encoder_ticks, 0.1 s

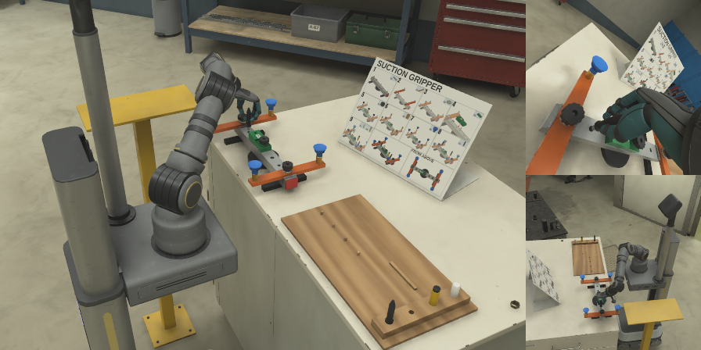R joints -34 48 41 69 -69 81 103, 427 397 1002, 0 -3 -100, 93 -36 1, 8, tips 13 27 104, 21 46 106, 5 48 105. Torso joints 576. Base. Camera -215 -1050 1885, 35 74 -57, 90 -43 1
1658,2600,2513,2832,1268,2966,3220,8,13,27,104,21,46,106,5,48,105,576,0,0,2048

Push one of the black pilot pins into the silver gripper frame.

1651,2612,2505,2828,1263,2966,3222,0,13,31,103,20,42,104,5,47,106,576,0,0,2048
